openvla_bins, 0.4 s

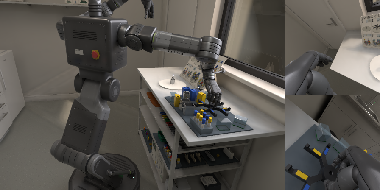R 406 51 1067, -4 91 41, 23 41 -88, 18, tips 15 23 124, 14 69 125, 6 44 69, -10 40 62, -21 40 56. L 46 -554 1309, -4 91 41, -43 36 -83, 96, tips 15 12 123, 21 -106 124, 4 -106 125, -13 -107 122, -28 -104 102. Base. Camera 1367, 4 -91 -41

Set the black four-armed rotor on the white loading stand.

137 51 113 129 118 123 8 128 128 128 128 128 128 128 128 126 128 128 126 128 128 127 128 128 128 128 128 128 255 128 128 128 128 128 128 128 128 128 128 128 128 128 128 128 128 128 128
